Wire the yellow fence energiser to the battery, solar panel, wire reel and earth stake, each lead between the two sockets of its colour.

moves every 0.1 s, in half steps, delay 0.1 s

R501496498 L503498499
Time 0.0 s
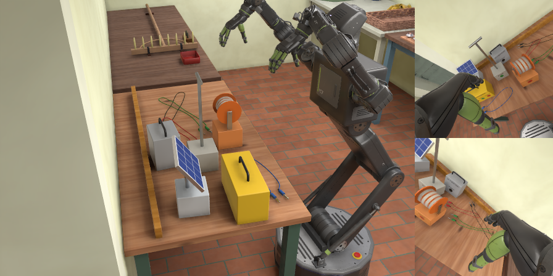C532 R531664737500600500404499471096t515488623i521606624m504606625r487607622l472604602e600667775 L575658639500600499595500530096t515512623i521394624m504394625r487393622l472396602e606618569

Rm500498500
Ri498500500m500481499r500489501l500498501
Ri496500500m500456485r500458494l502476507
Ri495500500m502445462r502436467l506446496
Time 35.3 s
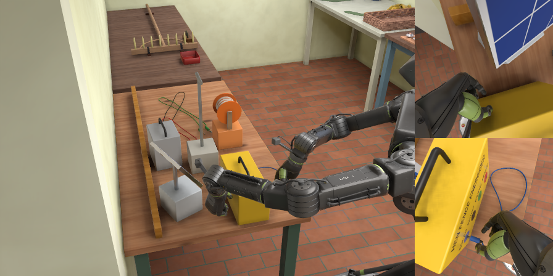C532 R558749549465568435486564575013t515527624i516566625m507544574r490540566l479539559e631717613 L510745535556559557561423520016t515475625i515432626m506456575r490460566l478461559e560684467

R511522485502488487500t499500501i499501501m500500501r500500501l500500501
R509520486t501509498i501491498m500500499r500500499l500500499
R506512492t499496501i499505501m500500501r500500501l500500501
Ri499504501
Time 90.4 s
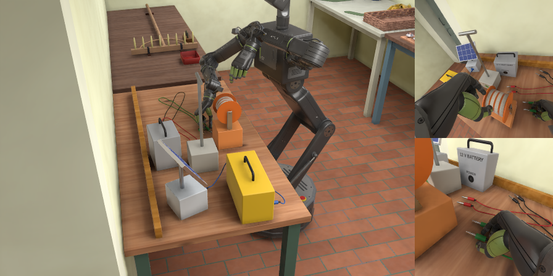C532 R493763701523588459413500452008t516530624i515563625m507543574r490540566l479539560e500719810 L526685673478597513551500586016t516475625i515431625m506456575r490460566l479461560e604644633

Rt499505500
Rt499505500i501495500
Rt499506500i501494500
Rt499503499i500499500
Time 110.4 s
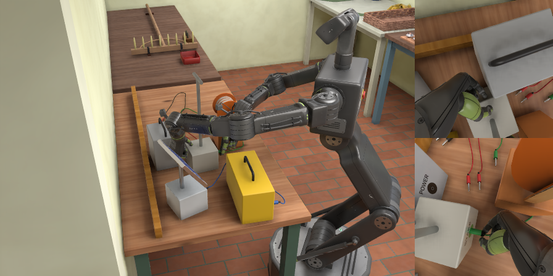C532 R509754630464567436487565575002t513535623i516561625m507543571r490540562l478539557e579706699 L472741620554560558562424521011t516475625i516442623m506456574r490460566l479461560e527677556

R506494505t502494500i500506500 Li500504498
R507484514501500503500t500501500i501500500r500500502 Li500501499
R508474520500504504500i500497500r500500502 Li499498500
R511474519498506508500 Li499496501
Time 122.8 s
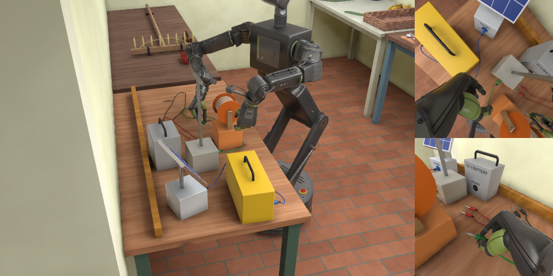C532 R488751697530589466421503438001t516535624i516558625m507545563r490543556l478542551e479698805 L524707618476560576512424564016t516475625i515432625m506456575r490460566l479461560e603663642

R515492510506462496500
R516490508505464498500e493468492
R516490508505464498500
R518490509507462499500
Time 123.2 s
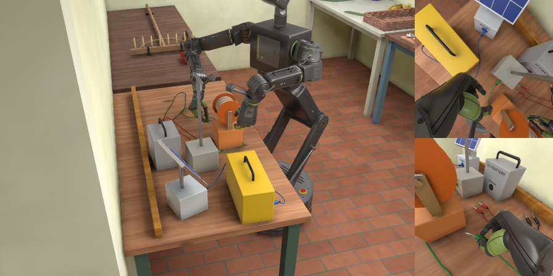C532 R491749699539590480442508419001t516535624i516558625m507545563r490543556l478542551e478692805 L524707617475560576512424563016t516475625i515432625m506456575r490460566l479461560e603663642

R519492511506462501500
R519492511506462501500
R518490509506462501500
R519490507506462501500
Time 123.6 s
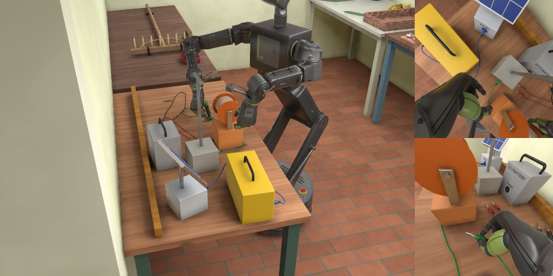C532 R495748702543590496466512407001t516535624i516558625m507545563r490543556l478542551e477689802 L524707618476560576512424563016t516475625i515432625m506456575r490460566l479461560e603663642

R518492509506464501500
R520492509505464503500
R520490509505462503500
R520490509505462503500
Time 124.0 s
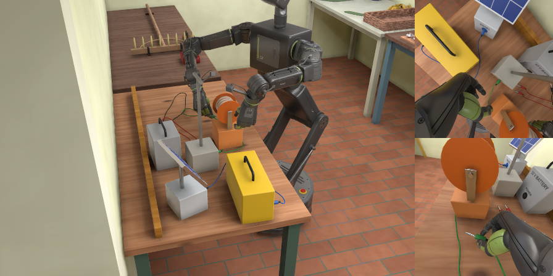C532 R499746704541591513493517402001t516535624i516558625m507545563r490543556l478542551e478689797 L524707617476560576512424563016t516475625i515432625m506456575r490460566l479461560e603663642

R520492509505464503500
R520492509505464504500
R520490509505464504500e505490467
R520490509505464504500e506488465
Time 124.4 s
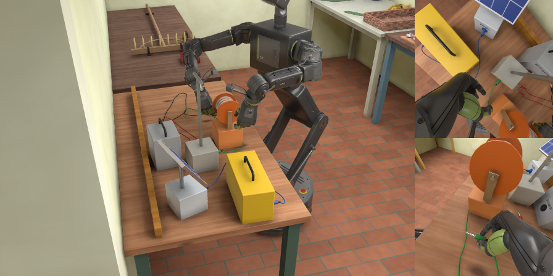C532 R503745706533591527520521404001t516535624i516558625m507545563r490543556l478542551e479689791 L524707617476560576512424563016t516475625i515432625m506456575r490460566l479461560e603663642

R520492509505462504500
R519492511505462504500
R521492512505464504500
R522490510504464506500
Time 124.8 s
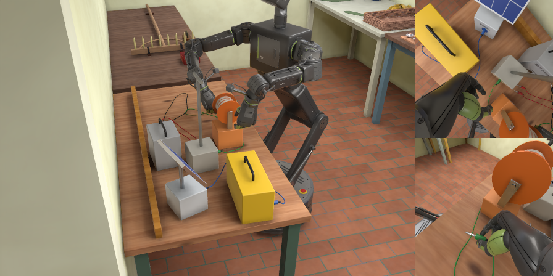C532 R507743708521590538546525415001t516535624i516558625m507545563r490543556l478542551e480688784 L524707617475560576512424563016t516475625i515432625m506456575r490460566l479461560e603663642

R522490510502464505500
R521492512502464505500
R521492512502464505500t502508498
R521492512502462505500e510486469
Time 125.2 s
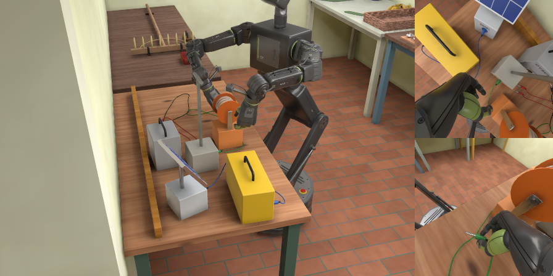C532 R511742710506590543566529431001t516535624i516558625m507545563r490543556l478542551e482686778 L524707617476560576512424563016t516475625i515432625m506456575r490460566l479461560e603663642

R522492510502462505500
R520492509502464505500
R520494509502464505500
R518494509502464505500
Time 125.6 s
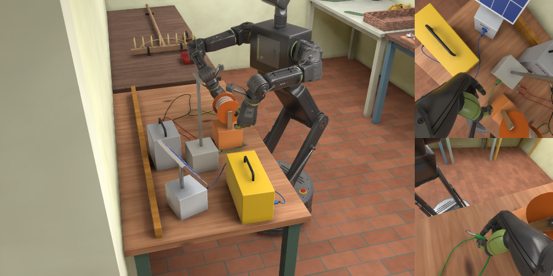C532 R515741712489589544581533452001t517535624i516558625m507545563r490543556l478542551e484684773 L524707617476560576512424563016t516475625i515432625m506456575r490460566l479461560e603663642

R517494506502464505500
R518496504502464505500
R519496502502462505500
R517496501502462505500
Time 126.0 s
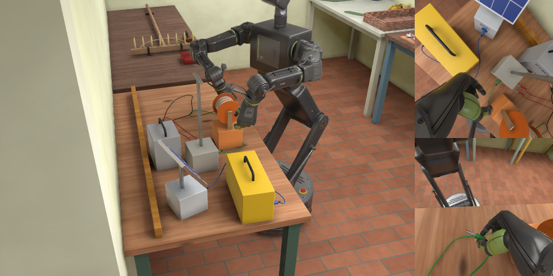C532 R518740712474588540590537477001t517535624i516558625m507545563r490543556l478542551e487683767 L524707617476560576512424563016t516475625i515432625m506456575r490460566l479461560e603663642

R515498501502464505500t500509497i501492498e518492471
R515498501503464504500e519486469
R513498500503464504500e521492470
R514498498502464505500i502490497e520496472
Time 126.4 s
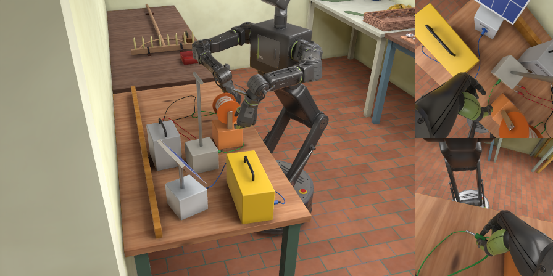C532 R521740711460586532591541503001t517536624i516559625m507545563r490543556l478542551e491681761 L524707617476560576512424563016t516475625i515432625m506456575r490460566l479461560e603663642

R514498498500462504500 Le495502502
R515500501500462504500
R514494498499464506500t500510497i501489496
R513502500501464507500t500509497i501491497
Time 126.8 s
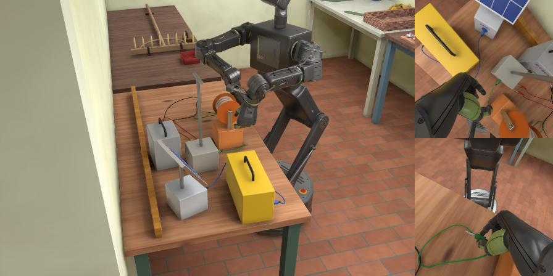C532 R524739710450584520585544529001t517536624i517558625m507545563r490543556l478542551e495679755 L524706617475560576512424564016t516475625i515432625m506456575r490460566l479461560e603663642

R512500499499464506500e514504485
R513498500500464504500e511518490
R513498500500464504500e511516490
R513498500497462505500
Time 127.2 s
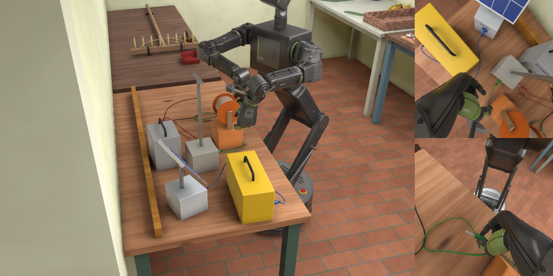C532 R526740709442582505572548551001t517536624i516558625m507545563r490543556l478542551e498681752 L524707617476560576511424563016t516475625i515432625m506456575r490460566l479461560e603663642

R513500502497462505500
R512498499498464504500
R512498499498464504500
R512498499497464505500
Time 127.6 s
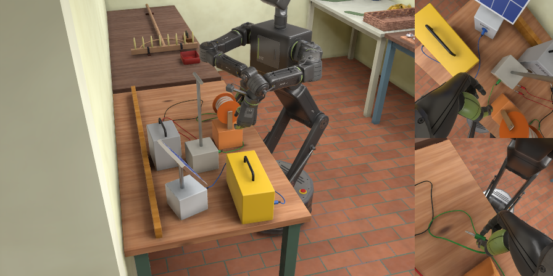C532 R529740707441579487553551568001t517536624i516558625m507545563r490543556l478542551e500680750 L524707617476560576512424563016t516475625i515432625m506456575r490460566l479461560e603663642

R510500498496464505500e507512494
R511500496496464505500e503518499
R510498498496462503500e504506497
R510500498496462503500
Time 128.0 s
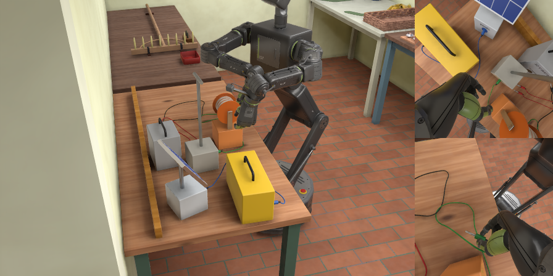C532 R531740705444577469531554578001t517536624i516558625m507545563r490543556l478542551e501681749 L524707617475560576512424563016t516475625i515432625m506456575r490460566l479461560e603663642

R510498498496464503500e500500500
R510498498495464502500e497520505
R510498498495464502500e494518508
R508500497495464502500
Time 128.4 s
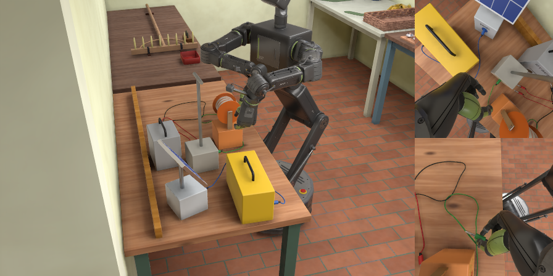C532 R534740704454574452506557582001t517536624i516558625m507545563r490543556l478542551e500683750 L524707617475560576512424563016t516475625i515432625m506456575r490460566l479461560e603663642

R509500495495464502500t499509498i501490497e492500507
R509498495495462502500e490516513
R510500498495462502500e489518515
R508500497494464499500e488488512
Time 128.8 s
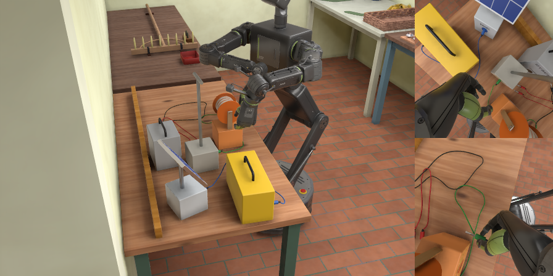C532 R536740702468572438483560578001t516535624i516558625m507545563r490543556l478542551e499684752 L524707617476560576512424563016t516475625i515432625m506456575r490460566l479461560e603663642

R509500495494464499500
R507498494494464499500t501510496i502489496
R506498496496468500500t501509497i502490497
R504498497496474500500
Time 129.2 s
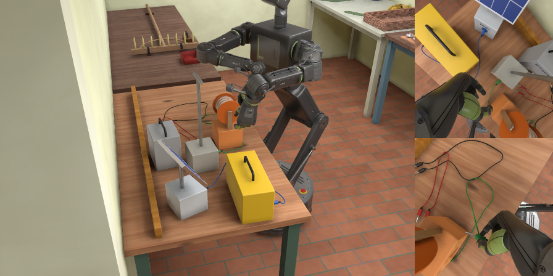C532 R538740700487569429462563568001t516536624i516558625m507545563r490543556l478542551e496682755 L524707617475560576512424563016t516475625i515432625m506456575r490460566l479461560e603663642

R502498501498486499500
hold
R501498503
hold
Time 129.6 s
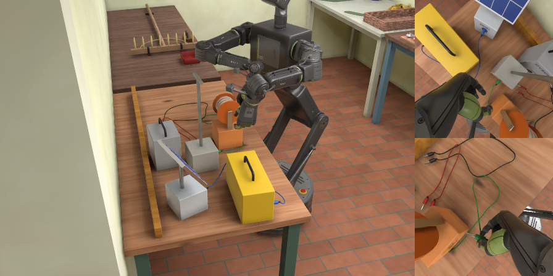C532 R539740699496568426454564562001t516535624i516558626m507545563r490543556l478542551e494681757 L524707617476560576512424563016t516475625i515432625m506456575r490460566l479461560e603663642

hold
B502504500
B504510500
B507517500
B511524500
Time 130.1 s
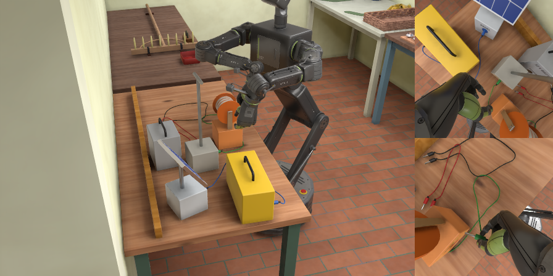C532 R539740698496567426455564562001t516535624i516558626m507545563r490543556l478542551e494681754 L524706616476560576512424564016t516475625i515432625m506456575r490460566l479461560e603663640

B514530500
B516536500
B518541500
B521546500
